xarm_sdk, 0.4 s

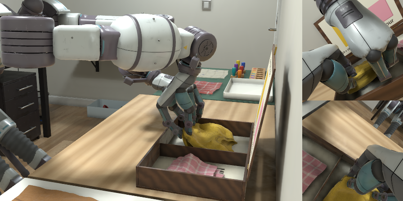R 788 -210 66, 37 0 -93, -93 0 -37, 1, tips 23 46 153, 30 68 155, 6 67 154. L 787 -114 67, 37 1 -93, -93 -1 -37, 0, tips 18 -48 152, 30 -65 155, 6 -68 155. Base. Camera 998 -1203 438, -29 92 -27, 95 30 0
right.set_servo_cartesian([788.1, -209.6, 65.7, -158.5, 0.3, -89.9])
right.set_gripper_position(7)
right.move_thumb(23.0, 46.2, 152.9)
right.move_index(30.2, 68.0, 154.8)
right.move_middle(6.2, 67.1, 153.5)
left.set_servo_cartesian([786.8, -114.5, 67.1, -158.3, 0.2, -89.6])
left.set_gripper_position(0)
left.move_thumb(17.7, -47.9, 152.4)
left.move_index(29.8, -65.2, 155.1)
left.move_middle(5.9, -68.1, 154.5)
base.move(0.0, 0.0, 0.0)

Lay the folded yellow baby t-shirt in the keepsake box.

right.set_servo_cartesian([788.2, -209.8, 68.2, -158.7, 0.2, -89.9])
right.set_gripper_position(226)
right.move_thumb(21.3, 33.1, 152.9)
right.move_index(30.0, 82.4, 154.2)
right.move_middle(5.7, 83.3, 154.3)
left.set_servo_cartesian([787.0, -114.2, 70.0, -158.9, 0.2, -89.6])
left.set_gripper_position(223)
left.move_thumb(21.4, -33.0, 152.6)
left.move_index(29.7, -82.9, 154.1)
left.move_middle(5.5, -82.3, 153.9)
